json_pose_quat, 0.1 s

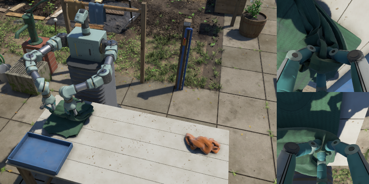R 571 -86 137, -8 0 -100, -51 -86 4, 5, tips 0 -10 144, 5 8 143, -12 4 144. L 571 85 133, -9 0 -100, 49 87 -4, 6, tips 0 11 144, 8 -2 143, -9 -10 143. Base. Camera 1668 872 1523, -71 -19 -68, -26 97 1
{"right": {"position": [0.571, -0.086, 0.137], "rotation": [0.012, 0.964, -0.263, -0.040], "gripper": 0.005, "thumb": [0.000, -0.010, 0.144], "index": [0.005, 0.008, 0.143], "middle": [-0.012, 0.004, 0.144]}, "left": {"position": [0.571, 0.085, 0.133], "rotation": [0.041, -0.255, -0.966, 0.011], "gripper": 0.006, "thumb": [0.000, 0.011, 0.144], "index": [0.008, -0.002, 0.143], "middle": [-0.009, -0.010, 0.143]}, "base": [0.000, 0.000, 0.000]}

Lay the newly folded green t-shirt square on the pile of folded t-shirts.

{"right": {"position": [0.580, -0.086, 0.128], "rotation": [0.012, 0.964, -0.263, -0.036], "gripper": 0.029, "thumb": [0.000, 0.017, 0.125], "index": [-0.022, -0.013, 0.114], "middle": [0.022, -0.013, 0.115]}, "left": {"position": [0.580, 0.085, 0.125], "rotation": [0.037, -0.256, -0.966, 0.011], "gripper": 0.027, "thumb": [0.000, -0.015, 0.126], "index": [-0.023, 0.013, 0.114], "middle": [0.020, 0.011, 0.115]}}
